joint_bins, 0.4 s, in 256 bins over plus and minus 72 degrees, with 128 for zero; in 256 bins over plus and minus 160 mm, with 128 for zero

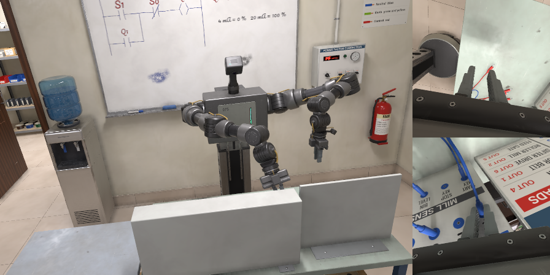R joints 97 -11 -97 38 -61 -4 145, 742 67 230, 50 22 -84, 0 97 25, 11. L joints 125 55 -123 131 -75 13 72, 398 360 213, 0 0 -100, 100 0 0, 24. Torso joints 739. Base. Camera 1724 -261 960, -92 4 -39, 8 99 -9

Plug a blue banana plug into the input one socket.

128 128 128 129 128 127 128 0 128 128 128 128 128 128 128 57 128 128 128 128
